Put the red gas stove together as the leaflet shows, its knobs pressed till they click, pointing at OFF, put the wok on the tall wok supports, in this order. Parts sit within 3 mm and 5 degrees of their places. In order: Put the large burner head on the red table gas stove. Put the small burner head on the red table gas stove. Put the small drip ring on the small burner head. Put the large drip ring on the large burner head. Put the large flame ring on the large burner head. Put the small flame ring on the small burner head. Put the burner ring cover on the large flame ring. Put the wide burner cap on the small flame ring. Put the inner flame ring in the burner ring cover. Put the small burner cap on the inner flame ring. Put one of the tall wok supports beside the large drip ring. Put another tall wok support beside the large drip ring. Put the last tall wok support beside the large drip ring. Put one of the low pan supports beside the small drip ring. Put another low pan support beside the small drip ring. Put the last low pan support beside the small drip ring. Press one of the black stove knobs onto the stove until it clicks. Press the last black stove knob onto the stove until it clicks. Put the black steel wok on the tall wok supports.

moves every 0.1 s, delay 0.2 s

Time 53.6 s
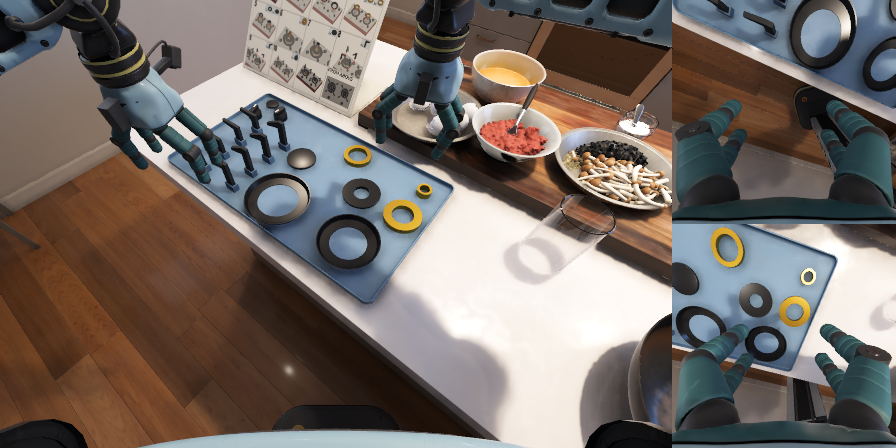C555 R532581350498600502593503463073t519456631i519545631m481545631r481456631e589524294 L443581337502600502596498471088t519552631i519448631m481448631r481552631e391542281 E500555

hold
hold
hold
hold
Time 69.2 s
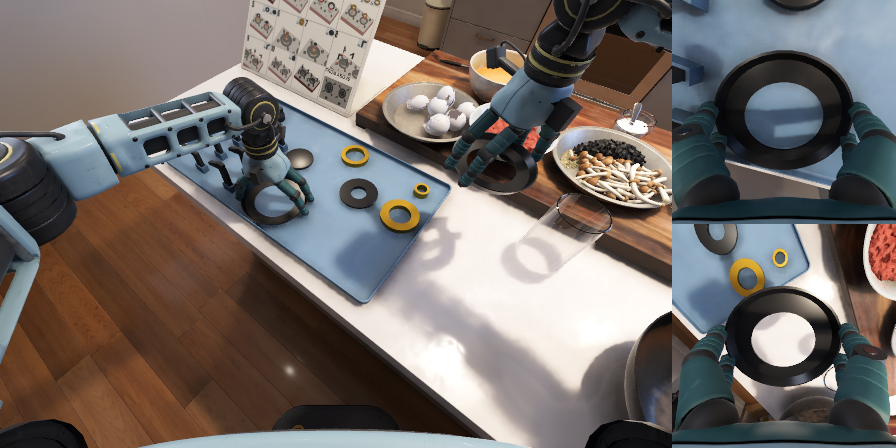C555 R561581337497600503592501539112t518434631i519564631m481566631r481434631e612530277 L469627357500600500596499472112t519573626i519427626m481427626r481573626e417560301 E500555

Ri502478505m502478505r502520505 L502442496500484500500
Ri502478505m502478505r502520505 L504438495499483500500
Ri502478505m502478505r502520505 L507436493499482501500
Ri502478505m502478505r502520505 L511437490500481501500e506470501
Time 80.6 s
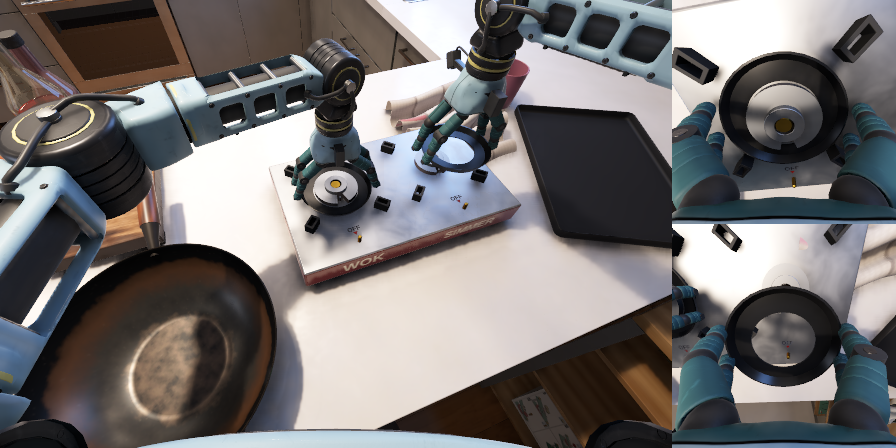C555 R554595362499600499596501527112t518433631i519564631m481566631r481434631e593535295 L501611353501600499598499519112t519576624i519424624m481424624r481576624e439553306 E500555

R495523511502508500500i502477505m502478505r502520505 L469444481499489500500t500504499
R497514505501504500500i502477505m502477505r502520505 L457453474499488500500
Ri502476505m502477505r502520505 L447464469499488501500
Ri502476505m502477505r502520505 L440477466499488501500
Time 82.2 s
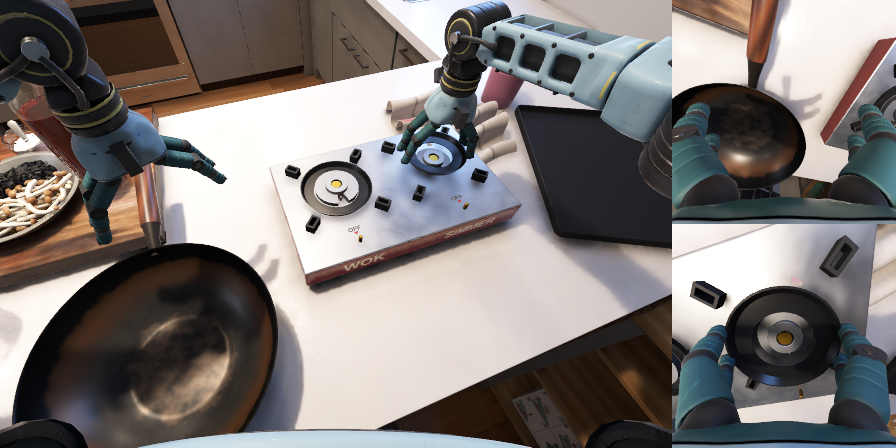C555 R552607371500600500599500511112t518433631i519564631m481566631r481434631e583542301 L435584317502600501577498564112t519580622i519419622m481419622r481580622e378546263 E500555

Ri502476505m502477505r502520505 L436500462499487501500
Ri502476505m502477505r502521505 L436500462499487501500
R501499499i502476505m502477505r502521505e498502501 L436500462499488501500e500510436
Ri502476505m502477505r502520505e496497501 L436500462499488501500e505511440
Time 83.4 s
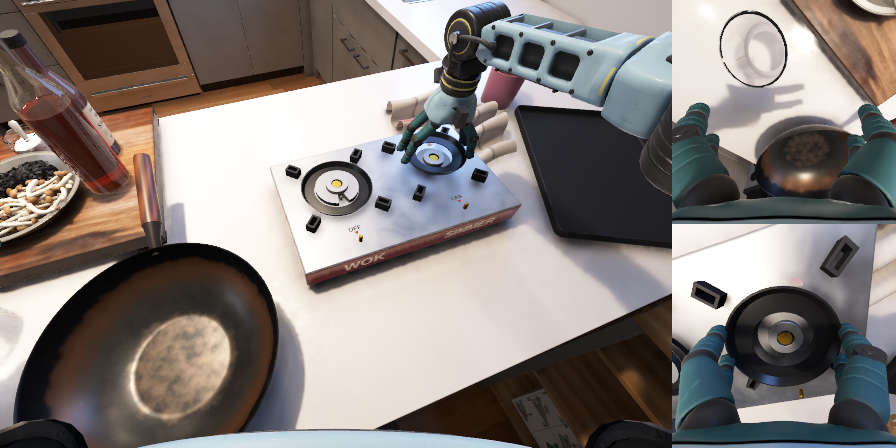C555 R552607372500600500599500511112t518433631i519564631m481566631r481434631e583541302 L377585285502600500546499589112t519580621i519419622m481419622r481580622e380547210 E500555

Ri502476505m502477505r502521505 L435500461500488502500
Ri502476505m502477505r502521505 L435501461499487501500e503498495
Ri502476505m502477505r502521505 L437506462499487501500e500500500
Ri502476505m502477505r502521505 L441514465500488501500
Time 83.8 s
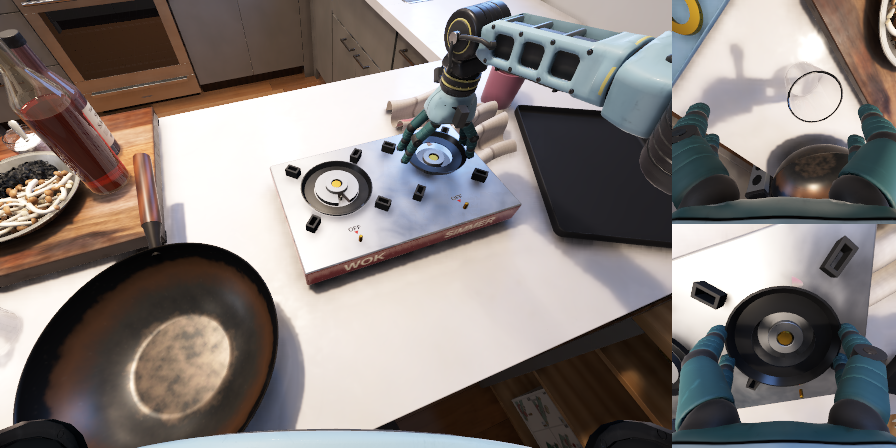C555 R552607372500600500599500511112t518433631i519564631m481566631r481434631e582541302 L356584274501600501535499594112t519580621i519419622m481419622r481580622e383544203 E500555

Ri502476505m502477505r502521505 L448524469500489502500
Ri502476505m502477505r502521505 L459535475500489502500
Ri502476505m502477505r502521505 L471540481499490502500
Ri502476505m502478505r502521505 L483538488499493502500
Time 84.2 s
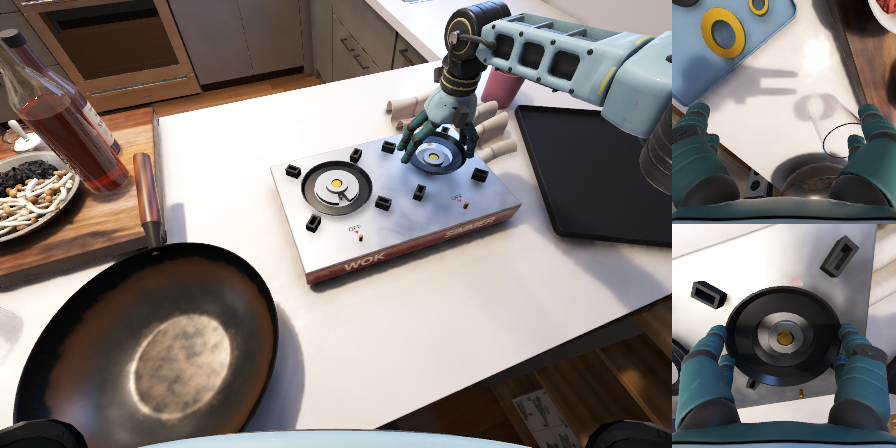C555 R552607372500600500599500511112t518433631i519564631m481566631r481434631e583541302 L335589262502600501520499598112t519580621i519419622m481419622r481580622e383544204 E500555

Ri502476505m502478505r502521505 L491530493
Ri502476505m502478505r502521505 L497518496500498502500
Ri502476505m502477505r502521505
Ri502476505m502477505r502521505
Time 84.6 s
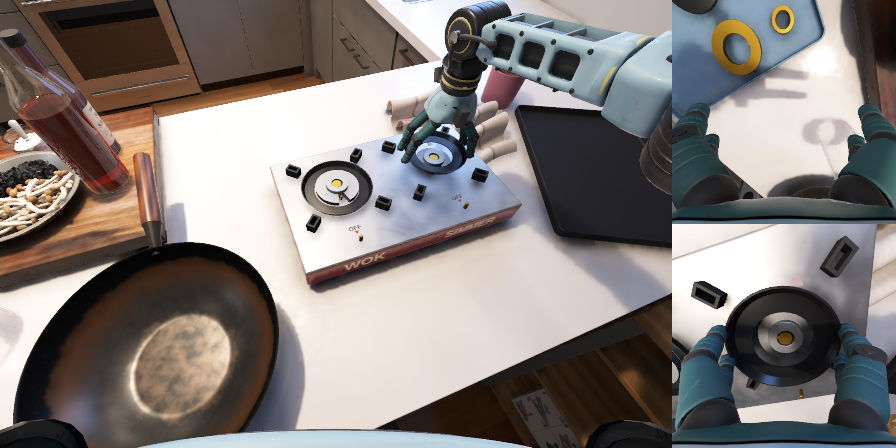C555 R552607372500600500599500511112t518433631i519564631m481566631r481434631e583541302 L329600259501600500513500599112t519580621i519419622m481419622r481580622e383545204 E500555

Ri502476505m502478505r502521505
Ri502476505m502478505r502521505
Ri502476505m502478505r502521505
Ri502476505m502478505r502521505
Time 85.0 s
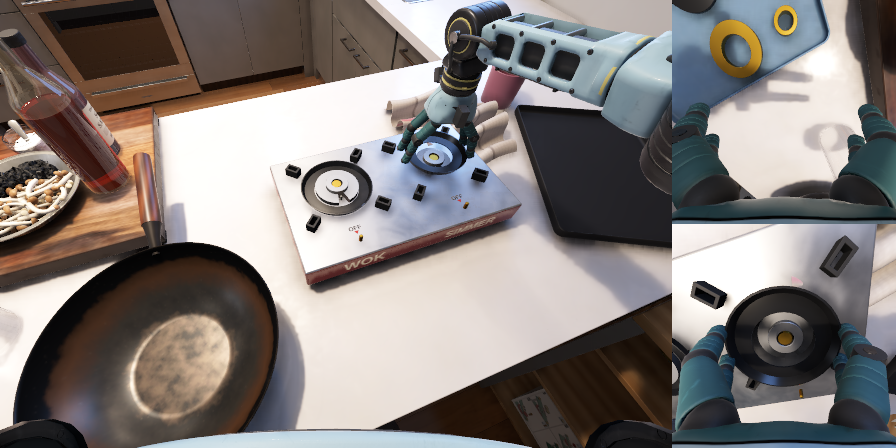C555 R552607372500600500599500511112t518433631i519564631m481566631r481434631e583541302 L329602259500600500512500599112t519580621i519419622m481419622r481580622e383545204 E500555

Ri502476505m502478505r502521505
R502500499i502476505m502478505r502521505 L502499499e499503501
Ri502476505m502478505r502521505 Le499503501
Ri502476505m502478505r502521505
R502499498i502476505m502478505r502521505
Ri502476505m502478505r502521505
Ri502476505m502478505r502521505
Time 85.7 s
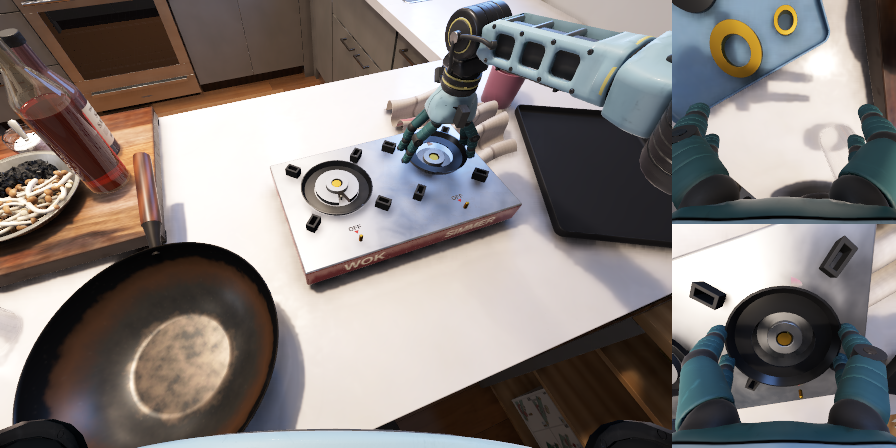C555 R552607372500600500599500511112t518433631i519564631m481566631r481434631e583541302 L329602259500600500512500599112t519580621i519419622m481419622r481580622e383546204 E500555

Ri502476505m502478505r502521505
R501501500499500500500i502476505m502478505r502521505
R502504500499500499500i502476505m502478505r502521505
R502506500i502476505m502478505r502521505
R502506500i502476505m502478505r502521505
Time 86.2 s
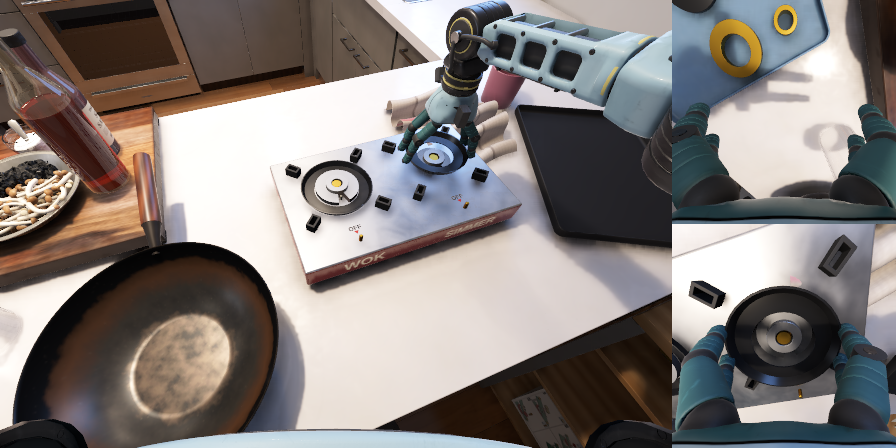C555 R553607372500600500599500511112t518433631i519564631m481566631r481434631e583541302 L329602259500600500512500599112t519580621i519419622m481419622r481580622e383546204 E500555

R501506499i502476505m502478505r502521505
R501506499i502476505m502478505r502521505
R501507498i502476505m502478505r502521505
R501507499i502476505m502478505r502521505
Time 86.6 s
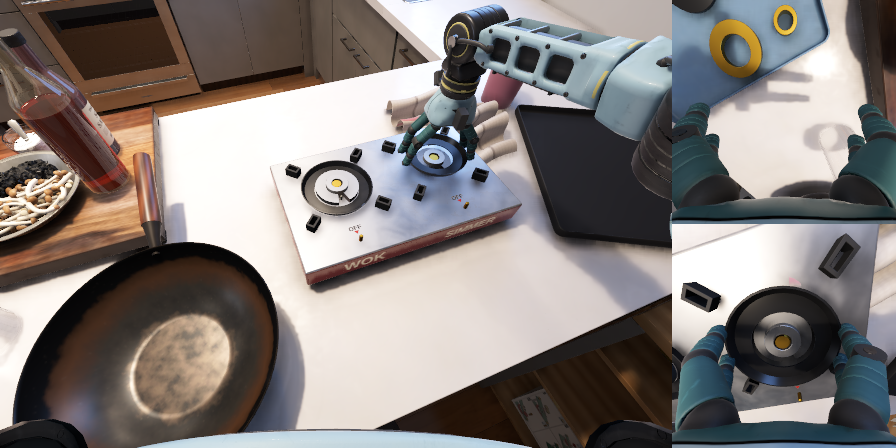C555 R553609372501600499599499511112t518433631i519564631m481566631r481434631e582542302 L329602259500600500512500599112t519580621i519419622m481419622r481580622e383546204 E500555

R501507499i502476505m502478505r502521505
R501507499i502476505m502478505r502521505
R501506498i502476505m502478505r502521505
R501505498i502476505m502478505r502521505
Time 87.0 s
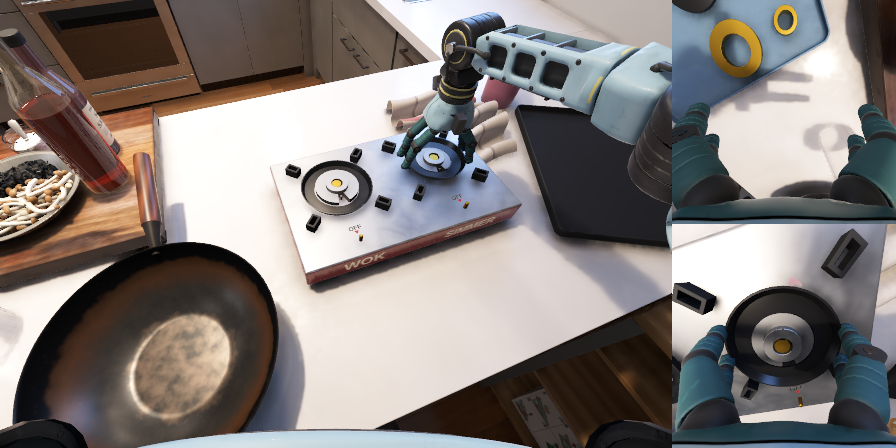C555 R553611372501600499599499511112t518433631i519564631m481566631r481434631e582543303 L329602259500600500512500599112t519580621i519419622m481419622r481580622e383546204 E500555

Ri502476505m502478505r502521505
Ri502476505m502478505r502521505
R501500499i502476505m502478505r502521505
Ri502476505m502478505r502521505
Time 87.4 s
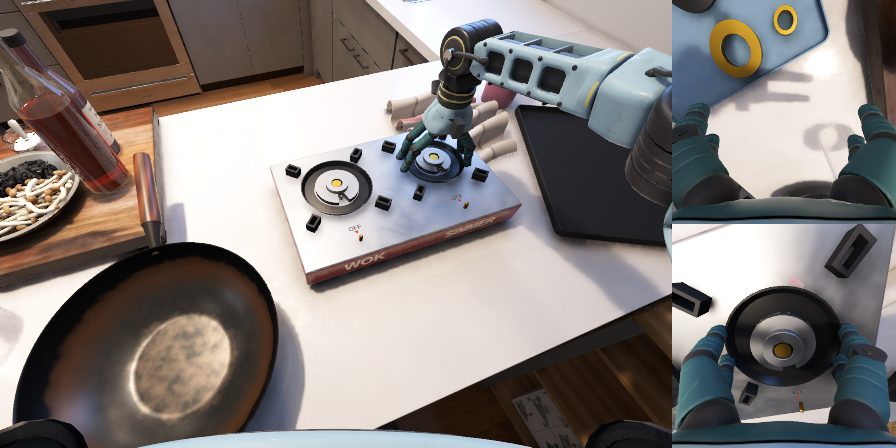C555 R553613372501600499599499511112t518433631i519564631m481566631r481434631e582544303 L329602259500600500512500599112t519580621i519419622m481419622r481580622e383546204 E500555

Ri502476505m502478505r502521505
Ri502476505m502478505r502521505
Ri502476505m502478505r502521505
Ri502476505m502478505r502521505 Lt500498502i500502502m500502502r500498502
Ri502476505m502478505r502521505 Lt500493505i500507505m500507505r500493505
Ri502476505m502478505r502521505 Lt500489508i500512507m500511508r500489507
Ri502476505m502478505r502521505 Lt500488508i500513508m500513508r500488508
Ri502476505m502478505r502521505 Li500509505r500491505
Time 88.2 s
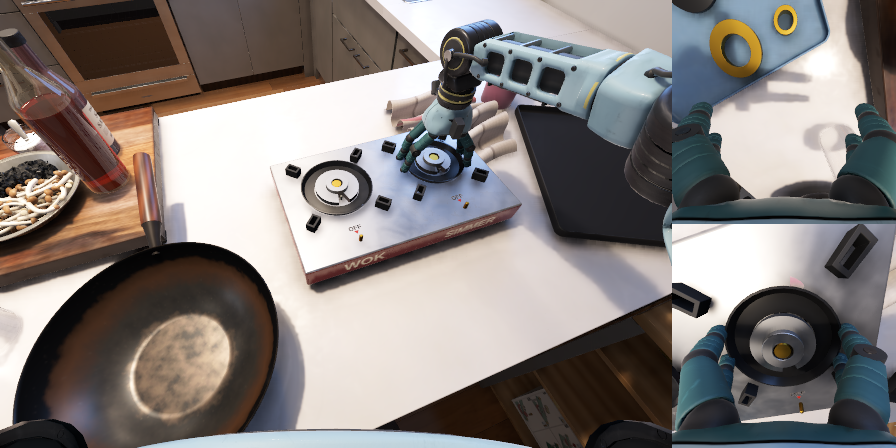C555 R553613372501600499599499511112t518433631i519564631m481566631r481434631e582544303 L329602259500600500512500599112t519576625i519423625m481423624r481577625e383546204 E500555

Ri502476505m502478505r502521505 Li500505503
Ri502476505m502478505r502521505
Ri502476505m502478505r502521505
Rt499510503i502482504m502484504r502516504 L500499498t500494500i500507500m500507500r500493500
R501500499t500503501i501494502m500495502r500505502 L495499493500499500500t500488500i500513500m500512500r500487500
